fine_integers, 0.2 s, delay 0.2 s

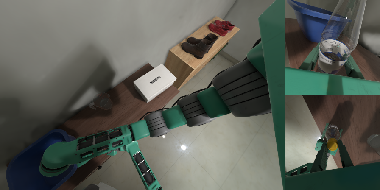R 461 119 205, -1 0 -100, 82 -58 -1, 30. L 486 128 83, 93 32 -17, 32 -95 0, 60. Base. Camera 218 -53 827, 12 -34 -93, -95 -33 0
46097,11903,20521,-27839,-14445,46,3044,48598,12835,8335,-22252,-3677,-18703,5960,0,0,0

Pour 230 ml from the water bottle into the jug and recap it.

46124,11819,20421,-27917,-14484,66,4557,48601,12826,8335,-22198,-3757,-18663,7965,8,1,-2
